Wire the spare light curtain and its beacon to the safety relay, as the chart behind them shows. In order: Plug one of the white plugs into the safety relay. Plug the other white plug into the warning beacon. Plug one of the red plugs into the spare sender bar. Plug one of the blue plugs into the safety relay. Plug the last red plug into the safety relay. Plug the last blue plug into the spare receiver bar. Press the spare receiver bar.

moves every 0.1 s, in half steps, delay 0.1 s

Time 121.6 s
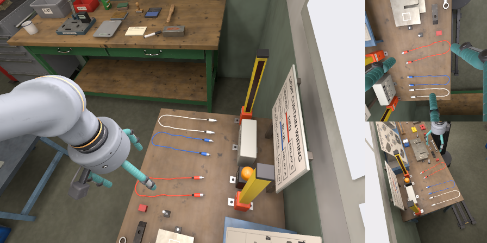C555 R450620293505600498409504459128e405530255

hold
B502500500
B509500500
B517500500
B526500500
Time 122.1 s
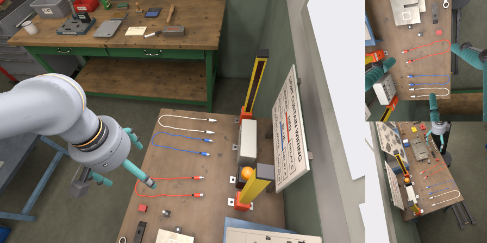C555 R450620294506600498409504459128e405530256

B534500500
B543500500
B549500500
B555499500
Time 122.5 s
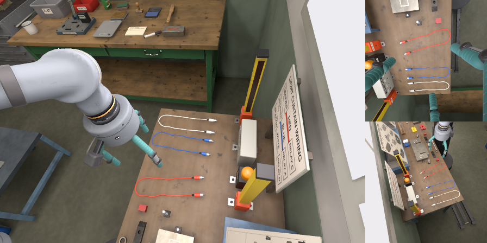C555 R454620313506600498409504459128e409530276

B560499500
B565500500
B567500500
B570500500
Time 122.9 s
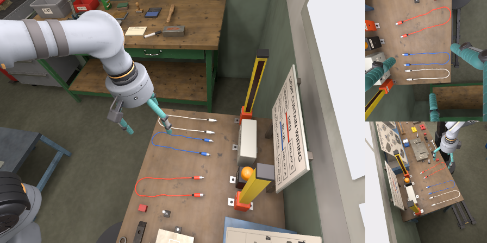C555 R460620340505600498409504459128e415530302

B571500501
B571500501
B569500500
B567499500
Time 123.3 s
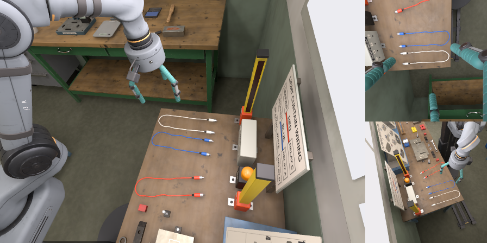C555 R466620366505600498409504458128e420530325

B563499500
B559500500
B554500500
B548500500
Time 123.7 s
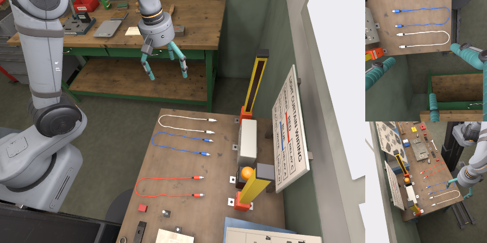C555 R472620395505600498409504458128e427530358

B541500500
B534500500
B525500500
B516500500
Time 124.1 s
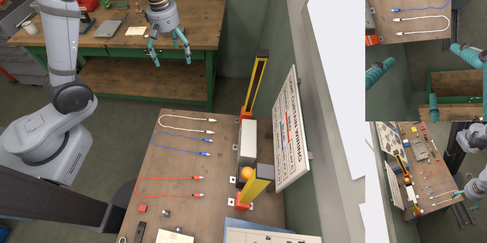C555 R475621409505600498409504458128e430530370

B508500500
hold
hold
hold
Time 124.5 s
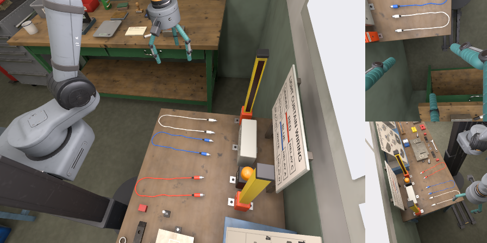C555 R476620412505600498409504458128e431530375

hold
hold
hold
hold
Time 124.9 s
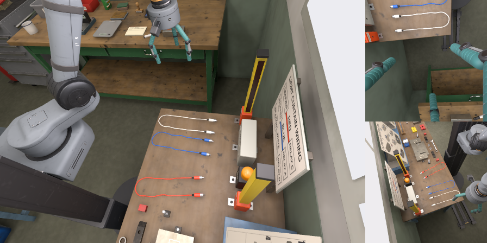C555 R476620412505600498409504458128e431530374

R502508493503514500460
R507518486506530501460
R510522481506538501460
R509524480507542499460
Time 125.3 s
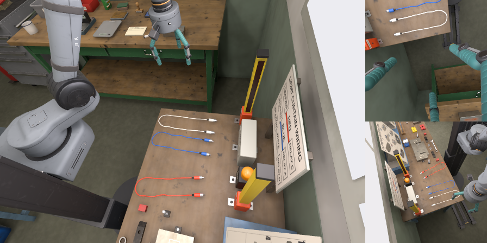C555 R477623409505600500403505476117e432530373

R509526480507546499460
R508528478508548501460
R511530475508552501460
R512532474510556500466
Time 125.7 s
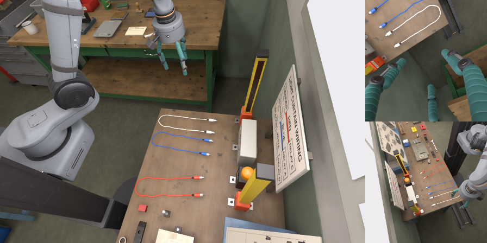C555 R479630405505600504401505513081e433529371

R512532474510560500500
R513532471510564500500
R513534471510566500500
R514536470512568498500
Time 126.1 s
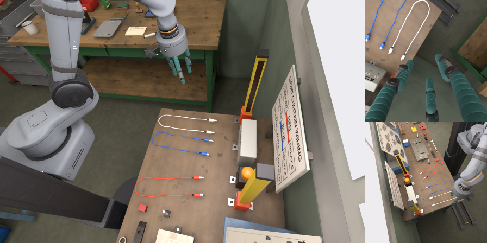C555 R481636399508599508414503552057e434529369

R516538469512570498500
R514538467513572500500
R513538469512572498500
R514540467513572497500
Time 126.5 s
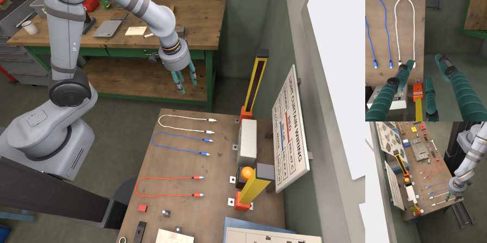C555 R485644393513598511453496588056e436530367

R516540469513572497500
R516540466512572495500
R517540468513572494500
R516540469513570494500
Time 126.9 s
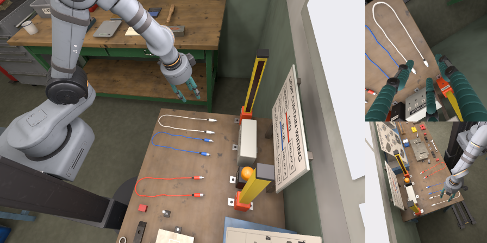C555 R489654385523597511511486598056e440534367

R516540469512568493500
R517540468514566491500e533520499
R517542468514564489500e543522498
R517542465514562489500e537528503
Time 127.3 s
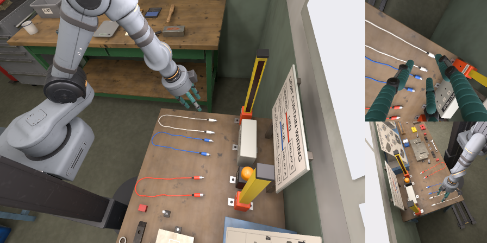C555 R492662379532594507551476582056e444538367

R517538470514558489500
R512538474514556489500
R515538474514554489500
R518536475514552486500
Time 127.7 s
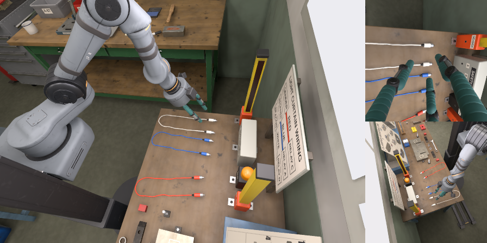C555 R495671372542591501578463550057e451545368

R518536475513548484500
R515534477513544484500
R513532481513542484500
R513530481513538484500
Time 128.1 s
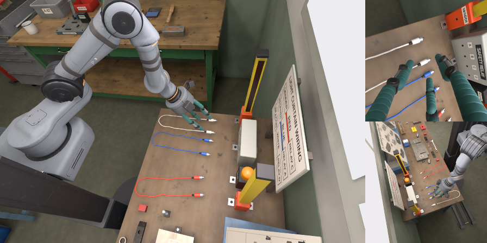C555 R499679366552585493585449512056e456557370

R514528483511534485500
R513526484511532485500
R511524485510528484500
R510522487508524488500
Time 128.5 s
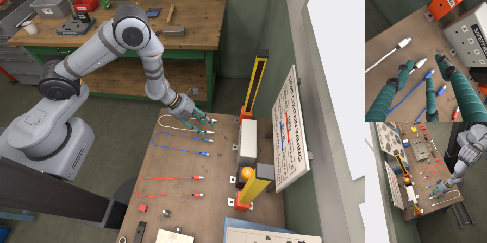C555 R502685363559580487579440487057e458567372

R506514492505514493500
hold
hold
hold
R499508506500500500472
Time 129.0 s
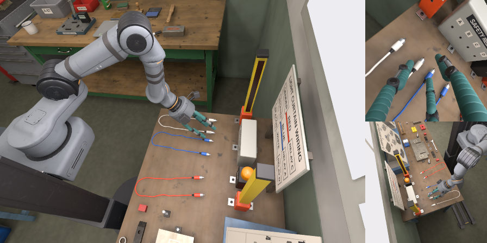C555 R503687362560579485576438481057e458570372

R500520510
R500526513
R500528510
R501522504
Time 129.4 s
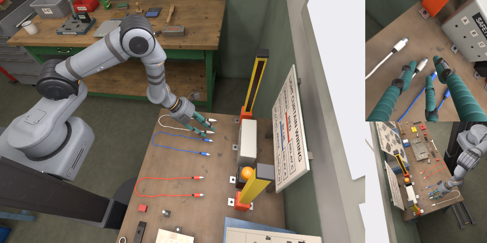C555 R503691364560579485576438481037e458575374

R501516502
hold
hold
R500500500500500500471
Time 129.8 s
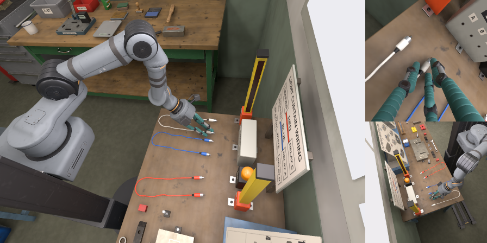C555 R503694364560578485576438481029e459577375

hold
hold
hold
hold
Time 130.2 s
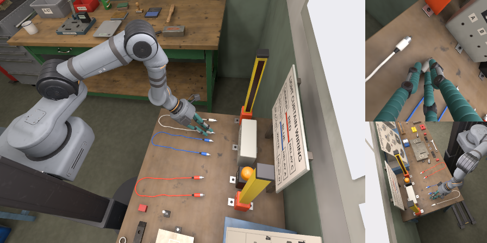C555 R503694364560578485576438481019e459577375

hold
hold
hold
hold
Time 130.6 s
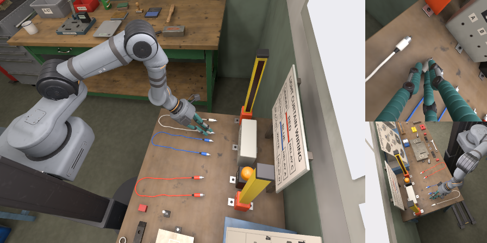C555 R503694364560578485576438481017e459577375

hold
hold
hold
hold
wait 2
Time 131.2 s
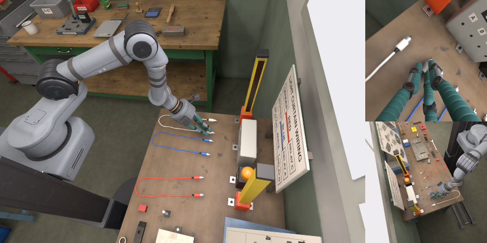C555 R503694364560578485576438481017e459577375

hold
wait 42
R502486496
R507472489
R511456475
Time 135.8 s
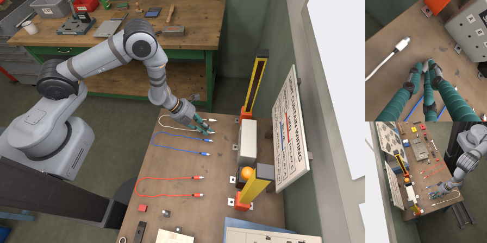C555 R504691363560578485576438481018e459574373

R516450460500500500500
R524456436500498500500
R533470418
R539484406
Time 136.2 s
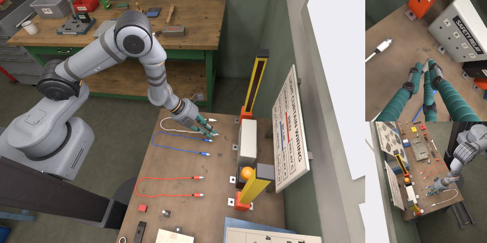C555 R508682353560578485576438482018e459566366

R539496406500498500500e534498407
R535502417
R532506435
R528508459
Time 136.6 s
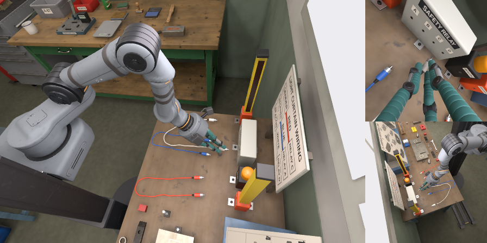C555 R516682333560579486577438482018e466565344

R521508478
R512506493
hold
hold
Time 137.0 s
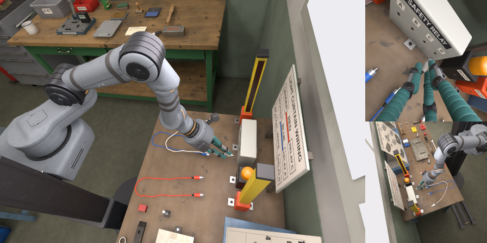C555 R519683330560578486576438483018e468566341

hold
hold
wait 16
R504500499
R509500498500502500500
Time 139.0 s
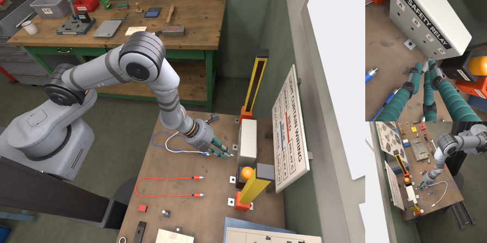C555 R519683330560578486576438482018e468566341

R512500498
R513500500
R513500500
R512498498
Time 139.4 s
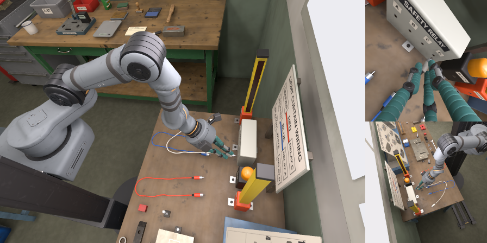C555 R522683330560578485576438482018e468567341

R510498497
R510498497
R513498497
R516498497
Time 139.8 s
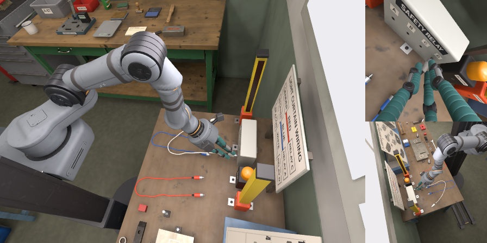C555 R523683329560579485577438482018e469567341

R517498496
R522498495
R525498495
R528498493
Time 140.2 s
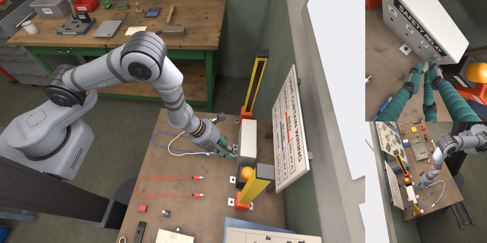C555 R524683329559580486577440481018e469567341

R530498493
hold
R522496495
R517496496
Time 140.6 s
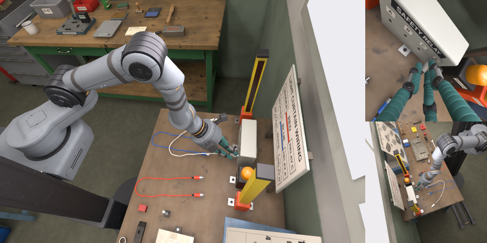C555 R525683329558580486578440481018e470567341

R513496497
R509496498
R502496499
R497498500
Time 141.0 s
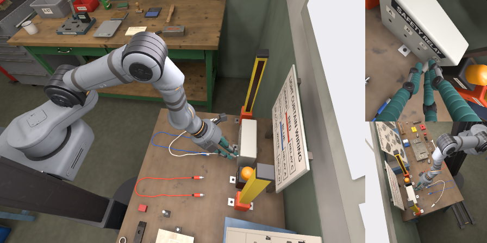C555 R525683329559579486577439482018e469567341

R496498501
R493498501
R493498501500502500500
hold
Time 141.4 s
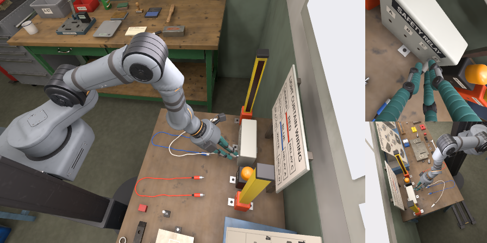C555 R525683329561578485576438482017e469567341

hold
hold
hold
hold
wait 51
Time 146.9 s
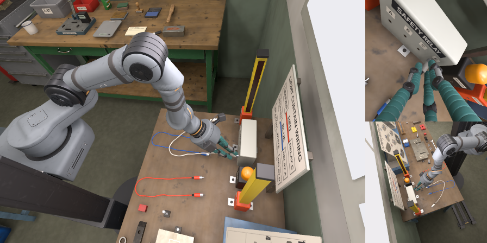C555 R525683329561578485576437482017e469567341

hold
hold
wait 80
R498498501500500500500
hold
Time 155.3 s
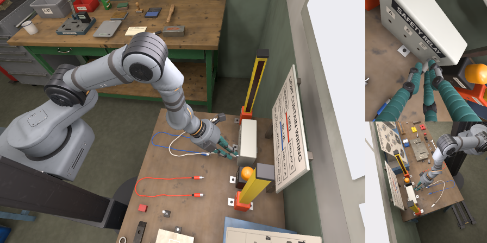C555 R525683329561578485576437482017e469567341

hold
hold
R500500500
hold
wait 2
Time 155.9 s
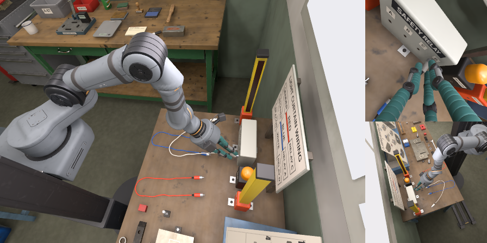C555 R525683329561578485576437482017e469567341

R500500500500500500510
R500500500500500500506
hold
hold
hold
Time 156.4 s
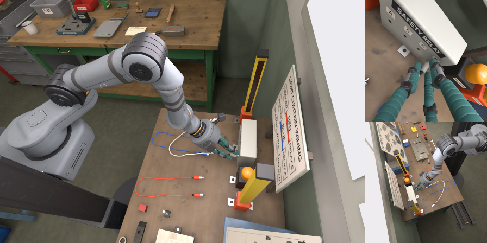C555 R525683329561578485576437482024e469567341

R491494502
R481482505501500502500
R473470515501498502500
R467466530500496500514
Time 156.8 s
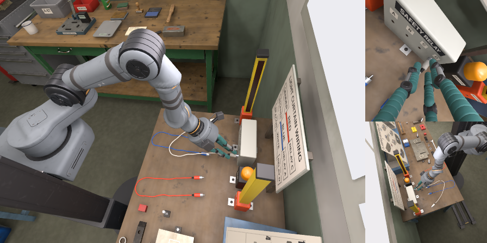C555 R522679330560578486576438482024e467563342

R467470554500490500500
R469480578500482500500
R473490593499476498500
R476498600499474498500
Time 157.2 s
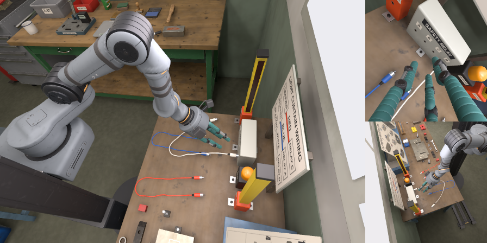C555 R516675343562578492577438489038e463559348

R479500606500472500500
R477502604500470500500
R479510600500470500500
R480524595500474500500
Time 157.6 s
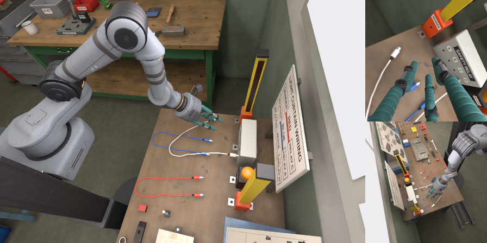C555 R511675365563578504577437506038e459558360

R485538572502480499500
R490548550502488499500
R495546528501494502500
R496536514
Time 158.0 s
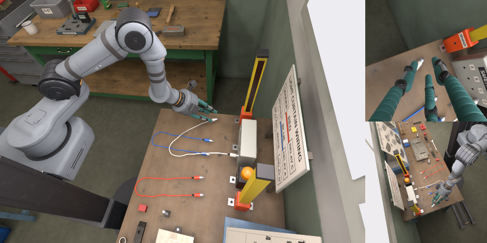C555 R508684380562578512576437516038e460568370

R497522505
hold
hold
R502500499500500500490
R503508497
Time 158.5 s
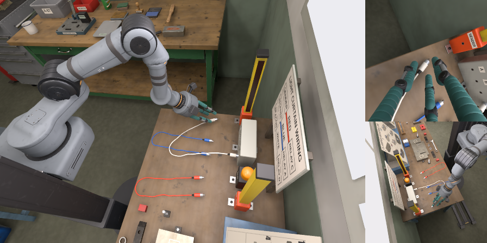C555 R507687381561578513576437516038e460571371

R505518496500498500500
R506524498
R505524496
R504520499
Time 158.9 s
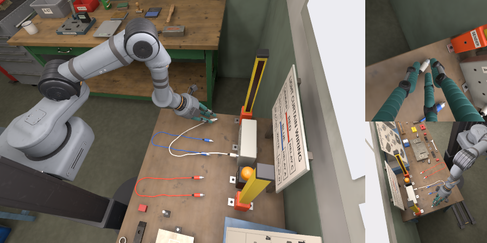C555 R509691380561578513576437517028e462575370

R503514500
hold
hold
R499500498500500500472
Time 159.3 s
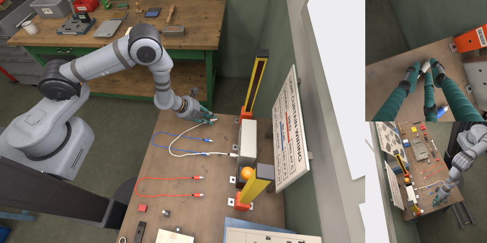C555 R509694380561578513576437517028e463577370

hold
hold
hold
hold
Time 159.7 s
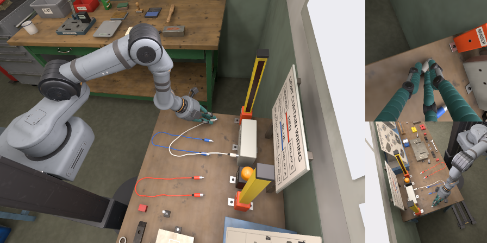C555 R509694380561578513576437517018e463577369

hold
hold
hold
hold
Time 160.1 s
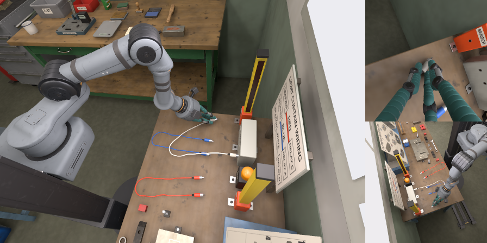C555 R509694380561578513576437517017e463577369

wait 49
R502486499
R500468497
R499450493
R500438484500502500500
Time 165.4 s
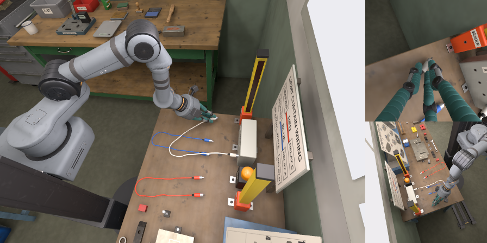C555 R509687379562578513576437517017e461571369

R502434462500506500500
R504440439500512500500
R505464415500516500500e504466445
R505488400500520500500e519488435
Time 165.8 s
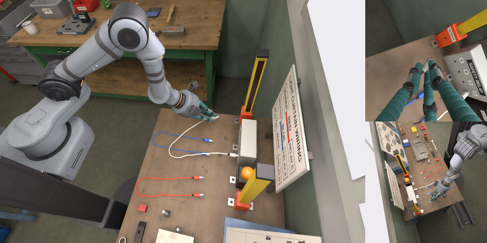C555 R509676370562578510577437512017e459561363

R506500391502522499500
R506502391500522500500
R504500392500524500500
R503500394500524500500
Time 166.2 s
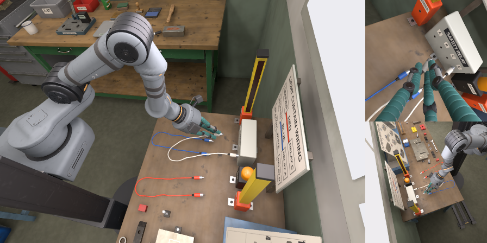C555 R510675347563578500578437499017e462559348

R504500392499522498500
R506500391498520501500
R505502397498518501500
R505504402500514500500
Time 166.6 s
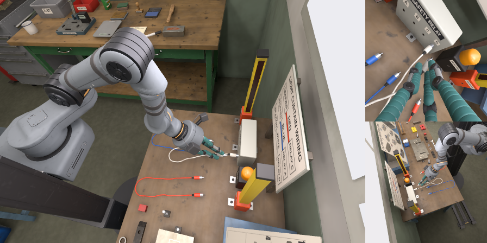C555 R511675324562578490577437487017e463559334

R507518424500508500500
R515532446
R515534472
R511528491
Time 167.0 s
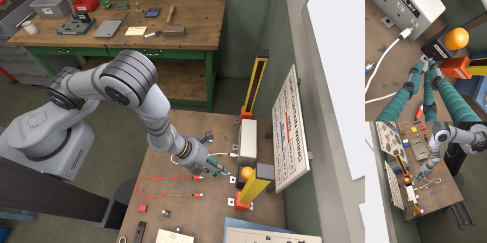C555 R514680309561578487576437483017e464563321

R504514499
hold
hold
hold
